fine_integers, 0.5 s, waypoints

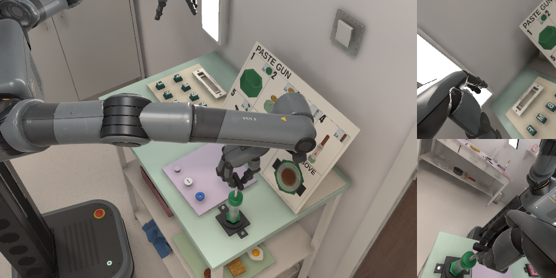R 540 -400 199, -6 -1 -100, -99 15 6, 13, tips 16 30 123, 24 57 125, 6 61 125, -13 40 59. L 570 219 268, 0 0 -100, -100 0 0, 96, tips 17 13 122, 29 -106 123, 6 -107 125, -18 -107 121. Base. Camera 287 -934 1038, 21 61 -76, 95 -32 0
53993,-39973,19892,20085,-23444,-461,1286,1619,2983,12332,2440,5718,12475,560,6119,12465,-1326,4012,5885,57036,21935,26838,22217,-22199,-6,9600,1693,1268,12195,2906,-10598,12349,560,-10691,12459,-1799,-10702,12099,0,0,0

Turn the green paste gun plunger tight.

53983,-39841,21852,24431,-18789,-320,2948,1681,2267,12323,2544,6961,12477,560,6952,12460,-1322,4001,6593,57064,21941,26815,22216,-22190,-9,9600,1694,1268,12195,2906,-10599,12349,560,-10691,12459,-1799,-10702,12099,4,5,4
